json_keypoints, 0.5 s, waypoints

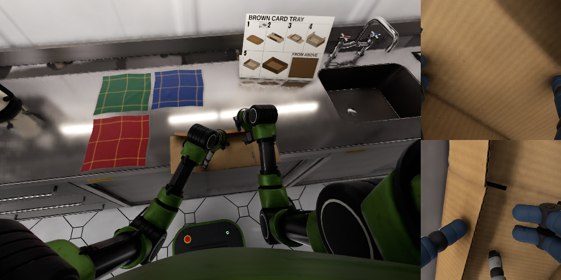R 506 -219 28, -4 -2 -100, -94 -34 4, 42, tips 0 -32 130, 12 28 131, -12 28 130. L 439 -85 16, -1 1 -100, 56 -83 -1, 126, tips 0 76 145, 12 -74 146, -12 -74 146. Base. Camera 96 -10 773, 48 -7 -88, -15 -99 0
{"right": {"points": [510.1, -217.0, 148.2, 535.2, -208.4, 27.1, 476.4, -229.4, 29.5], "thumb": [0.0, -31.5, 130.0], "index": [11.5, 28.3, 130.6], "middle": [-11.5, 27.9, 130.3]}, "left": {"points": [440.1, -85.8, 135.9, 479.8, -145.4, 15.1, 397.5, -24.7, 16.8], "thumb": [0.0, 75.5, 145.0], "index": [11.5, -73.9, 146.0], "middle": [-11.5, -74.0, 146.5]}, "base": [0.0, 0.0, 0.000]}

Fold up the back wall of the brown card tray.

{"right": {"points": [517.2, -216.0, 148.7, 533.2, -209.8, 27.4, 486.4, -227.0, 30.6], "thumb": [0.0, -18.8, 127.3], "index": [11.5, 28.0, 130.5], "middle": [-11.5, 28.4, 130.0]}, "left": {"points": [442.6, -87.3, 127.9, 478.2, -139.4, 4.9, 399.7, -27.0, 11.1], "thumb": [0.0, 72.5, 147.0], "index": [11.5, -73.1, 147.0], "middle": [-11.5, -73.9, 146.6]}, "base": [-0.1, 0.0, 0.000]}
